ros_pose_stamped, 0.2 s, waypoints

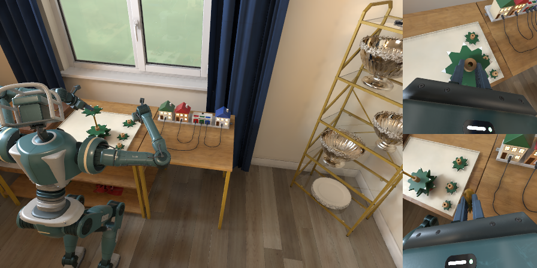R 456 -302 229, 57 35 -75, 53 -85 1, 12. L 476 34 261, 57 -37 -73, -54 -84 0, 25. Base. Camera -747 -815 1147, 77 8 -63, 14 -99 4
right_pose: {position: {x: 0.4563, y: -0.3017, z: 0.2287}, orientation: {x: -0.899, y: -0.256, z: -0.343, w: 0.094}}
right_gripper: {position: 0.0119}
left_pose: {position: {x: 0.4756, y: 0.0342, z: 0.2612}, orientation: {x: 0.893, y: -0.263, z: 0.350, w: 0.102}}
left_gripper: {position: 0.0251}
base: {forward: 0.0000, left: 0.0000, turn_left: 0.000}

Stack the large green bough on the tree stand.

right_pose: {position: {x: 0.4559, y: -0.3023, z: 0.2290}, orientation: {x: -0.902, y: -0.249, z: -0.340, w: 0.095}}
right_gripper: {position: 0.0000}
left_pose: {position: {x: 0.4746, y: 0.0345, z: 0.2562}, orientation: {x: 0.893, y: -0.263, z: 0.350, w: 0.102}}
left_gripper: {position: 0.0153}
base: {forward: -0.0001, left: -0.0003, turn_left: 0.000}
